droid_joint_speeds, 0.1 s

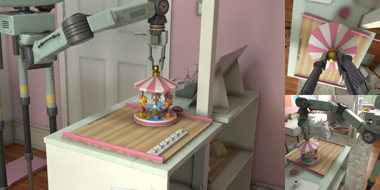R joints 11 113 -79 91 -66 99 -36, 624 318 1006, -1 1 -100, 87 50 0, 25. Torso joints 616. Base. Camera 1714 -915 1364, -66 70 -28, 72 69 1

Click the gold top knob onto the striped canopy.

[0.00, 0.00, 0.00, 0.00, 0.00, 0.00, 0.00, 0.61, 0.000, 0.000, 0.000, 0.00]
